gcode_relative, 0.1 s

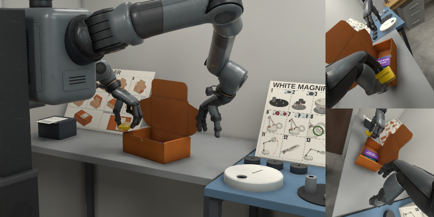R 521 -254 132, 2 0 -100, 41 91 1, 73, tips 17 2 123, 28 91 125, 6 92 125, -13 40 67. L 491 87 109, 0 0 -100, -43 90 0, 35, tips 16 -15 124, 25 -66 125, 6 -66 124, -14 -42 57. Base. Camera -765 -1060 494, 77 60 -19, 62 -79 1

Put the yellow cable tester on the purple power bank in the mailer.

T1 G91 G1 X0.0 Y0.0 Z0.0 A0.0 B0.0 C0.0 S72.6
T2 G91 G1 X8.8 Y-20.4 Z-1.3 A-0.1 B0.1 C-5.7 S20.2
